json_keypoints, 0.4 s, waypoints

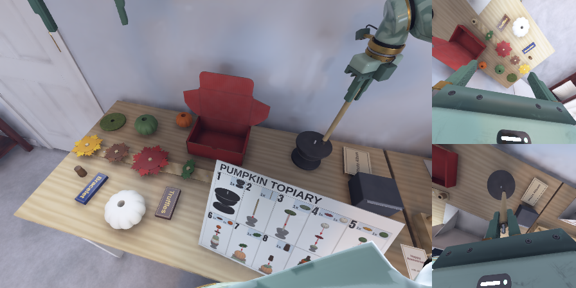R 464 -516 1116, 1 0 -100, 8 -100 1, 15. L 554 96 1336, 0 0 -100, 0 100 0, 110. Base. Head -15 50. Camera 110 -20 1474, 62 -16 -77, -26 -97 0
{"right": {"points": [463.3, -515.0, 1236.2, 462.9, -498.1, 1116.1, 465.7, -533.1, 1116.3]}, "left": {"points": [554.4, 96.1, 1456.4, 553.8, 161.2, 1336.4, 553.7, 31.2, 1336.3]}, "base": [0.0, 0.0, 0.000], "head": [-0.261, 0.880]}

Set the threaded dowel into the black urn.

{"right": {"points": [482.9, -506.9, 1236.4, 482.8, -494.0, 1116.4, 485.1, -520.6, 1116.5]}, "left": {"points": [554.3, 96.5, 1456.4, 553.7, 161.5, 1336.4, 553.6, 31.5, 1336.3]}, "base": [0.0, -0.1, 0.000]}
